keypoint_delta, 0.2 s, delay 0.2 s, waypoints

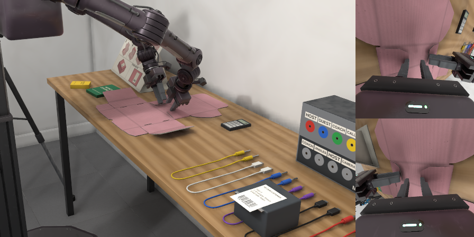R -19 611 1694, -32 79 53, 42 62 -67, 29. L -59 611 1762, 33 78 -53, 40 -62 -67, 29. Base. Camera 1446, 0 37 93, 100 -1 0

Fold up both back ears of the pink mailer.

R500458504520540466531523449 L504458498476539534465522551 B500501500
